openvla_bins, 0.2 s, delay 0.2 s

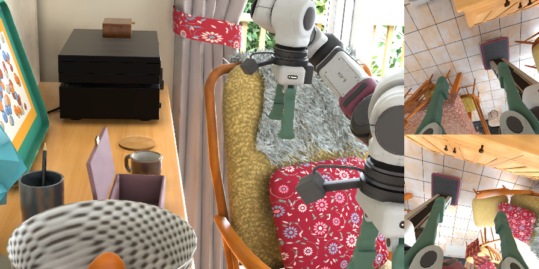R 155 -22 1238, -8 94 33, -6 -34 94, 100. L 187 170 674, -4 95 32, -9 -33 94, 100. Camera 565, 4 -95 -32

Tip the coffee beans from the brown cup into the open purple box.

118 129 132 129 130 136 255 128 128 128 128 128 128 255
